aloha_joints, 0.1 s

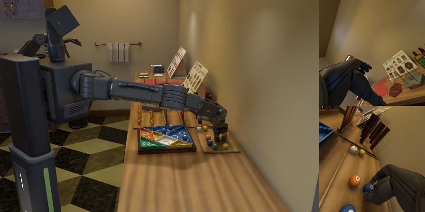R joints 82 62 -108 64 122 -29 -35, 599 -454 25, 5 2 -100, 95 31 5, 12, tips 13 22 104, 13 56 105, 5 37 61, -9 33 54, -18 33 49. L joints 141 114 -97 119 107 -58 -11, 397 430 397, 61 -22 -76, -72 26 -64, 81, tips 13 10 103, 18 -89 104, 3 -90 105, -11 -90 102, -24 -88 86. Torso joints 685. Base. Camera -541 -1108 606, 70 64 -31, 67 -74 0
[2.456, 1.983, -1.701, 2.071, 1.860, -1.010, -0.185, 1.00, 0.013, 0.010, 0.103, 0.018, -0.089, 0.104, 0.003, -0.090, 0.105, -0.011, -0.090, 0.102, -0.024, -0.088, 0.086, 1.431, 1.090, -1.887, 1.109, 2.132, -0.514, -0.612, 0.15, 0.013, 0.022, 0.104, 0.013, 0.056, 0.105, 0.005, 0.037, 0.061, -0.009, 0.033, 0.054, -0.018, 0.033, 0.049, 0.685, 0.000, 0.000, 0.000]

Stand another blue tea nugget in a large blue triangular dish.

[2.456, 1.983, -1.701, 2.071, 1.860, -1.010, -0.185, 1.00, 0.013, 0.010, 0.103, 0.018, -0.089, 0.104, 0.003, -0.090, 0.105, -0.011, -0.090, 0.102, -0.024, -0.088, 0.086, 1.433, 1.090, -1.885, 1.106, 2.133, -0.518, -0.614, 0.00, 0.014, 0.032, 0.102, 0.014, 0.048, 0.103, 0.005, 0.037, 0.058, -0.009, 0.033, 0.052, -0.017, 0.033, 0.047, 0.685, 0.000, 0.000, 0.000]
